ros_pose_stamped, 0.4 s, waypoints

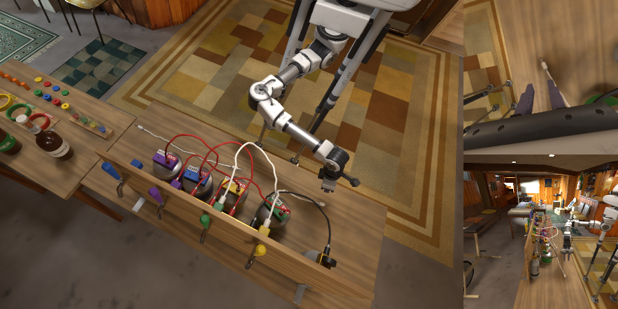R 683 256 191, -5 28 -96, 100 5 -4, 28. Base. Camera 1187 5 1085, -44 -17 -88, -45 89 5
pose: {position: {x: 0.6830, y: 0.2563, z: 0.1913}, orientation: {x: -0.685, y: -0.714, z: -0.083, w: 0.114}}
gripper: {position: 0.0280}
base: {forward: 0.0000, left: 0.0000, turn_left: 0.000}

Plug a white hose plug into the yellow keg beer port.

pose: {position: {x: 0.6914, y: 0.2854, z: 0.0442}, orientation: {x: -0.580, y: -0.798, z: -0.098, w: 0.131}}
base: {forward: 0.0003, left: 0.0000, turn_left: 0.000}
